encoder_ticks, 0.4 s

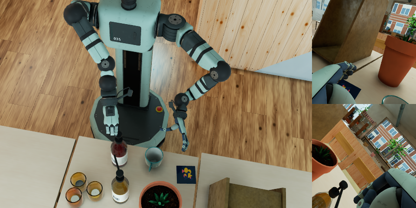R joints 137 -7 42 86 28 7 -4, 619 68 354, 32 13 -94, 91 24 34, 0, tips 18 37 68, 15 41 105, 5 37 63, -8 34 56. L joints 91 53 12 118 -76 50 -33, 489 289 131, 73 -54 -42, -59 -81 1, 81, tips 13 31 89, 18 -110 90, 3 -111 91, -11 -111 88. Torso joints 744. Camera 1346 271 1715, -55 -4 -83, -17 98 6
3607,1973,2524,3028,2369,2126,2000,0,18,37,68,15,41,105,5,37,63,-8,34,56,3080,2652,2188,3389,1181,2617,1670,81,13,31,89,18,-110,90,3,-111,91,-11,-111,88,744

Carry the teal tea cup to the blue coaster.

3602,1939,2520,3004,2387,2121,1994,0,18,37,68,15,40,105,5,37,62,-9,34,56,2965,2655,2288,3368,1143,2606,1594,81,13,31,89,18,-110,90,3,-111,90,-11,-111,87,744
